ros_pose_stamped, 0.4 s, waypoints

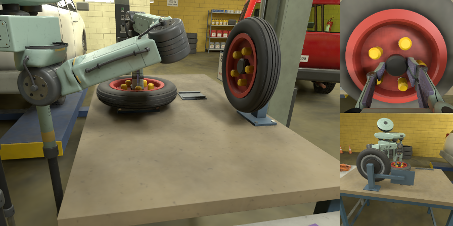R 390 356 100, 0 0 -100, 33 -94 0, 54. Base. Camera 652 -634 357, -11 93 -35, 99 13 3
pose: {position: {x: 0.3899, y: 0.3556, z: 0.0995}, orientation: {x: 0.986, y: 0.166, z: 0.000, w: 0.000}}
gripper: {position: 0.0542}
base: {forward: 0.0000, left: 0.0000, turn_left: 0.000}

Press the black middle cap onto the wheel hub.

pose: {position: {x: 0.3907, y: 0.3555, z: 0.0855}, orientation: {x: 0.986, y: 0.167, z: -0.001, w: 0.001}}
gripper: {position: 0.0432}
base: {forward: -0.0001, left: 0.0001, turn_left: 0.000}
